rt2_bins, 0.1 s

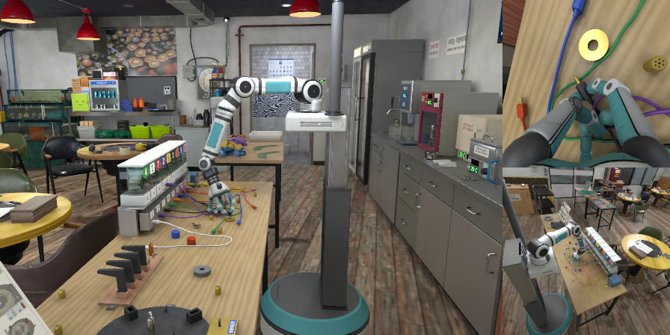R 431 319 832, -44 27 -86, 72 -46 -51, 39, tips 0 28 100, 14 -4 146, 16 22 108, -16 22 108, -13 -4 145. Base. Camera 106 2040 1418, 12 -97 -21, -99 -12 -1

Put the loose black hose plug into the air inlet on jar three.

0 128 128 127 128 128 128 193 128 128 128 128 128 128 128 128 128 128 128 128 128 128 128 128 128 128
